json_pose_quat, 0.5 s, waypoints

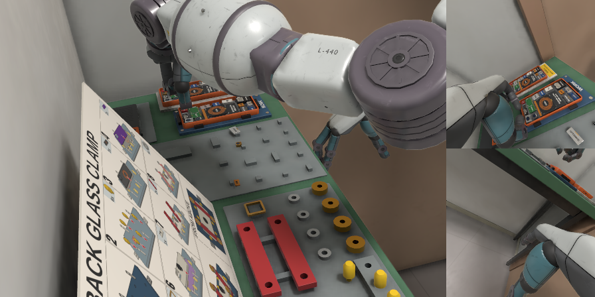R 351 -147 677, -9 -2 -100, 99 3 -9, 119, tips 21 -14 152, 30 130 154, 6 130 154. L 719 -65 907, -1 6 -100, -28 96 6, 4, tips 24 -41 134, 27 -76 136, 9 -54 93. Base. Camera 585 902 1407, 6 -84 -54, -99 1 -11
{"right": {"position": [0.351, -0.147, 0.677], "rotation": [0.027, -0.694, -0.718, 0.039], "gripper": 0.119, "thumb": [0.021, -0.014, 0.152], "index": [0.030, 0.130, 0.154], "middle": [0.006, 0.130, 0.154]}, "left": {"position": [0.719, -0.065, 0.907], "rotation": [0.003, 0.141, -0.989, -0.032], "gripper": 0.004, "thumb": [0.024, -0.041, 0.134], "index": [0.027, -0.076, 0.136], "middle": [0.009, -0.054, 0.093]}, "base": [0.000, 0.000, 0.000]}

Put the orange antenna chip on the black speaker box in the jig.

{"right": {"middle": [0.006, 0.130, 0.155]}, "left": {"position": [0.641, 0.113, 0.913], "rotation": [0.003, 0.113, -0.994, -0.004], "gripper": 0.008, "thumb": [0.024, -0.038, 0.134], "index": [0.026, -0.078, 0.136]}}
